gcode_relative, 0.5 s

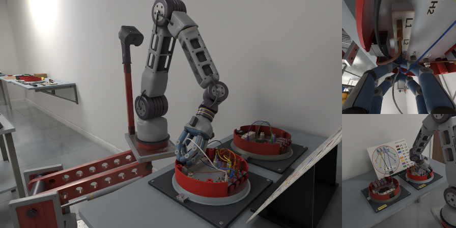R 300 -428 72, -59 -27 -76, 40 -92 1, 0, tips 18 -9 147, 18 7 147, -18 5 147, -18 -5 147. Base. Camera 23 -1037 414, 34 90 -27, 93 -36 -2

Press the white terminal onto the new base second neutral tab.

G91 G1 X1.1 Y-3.4 Z9.7 A0.6 B-1.5 C-1.0 S0.0
M100 (thumb) 0.0 13.3 -10.7
M100 (index) 0.0 -18.3 -18.7
M100 (middle) 0.0 -18.4 -19.7
M100 (ring) 0.0 18.5 -18.8
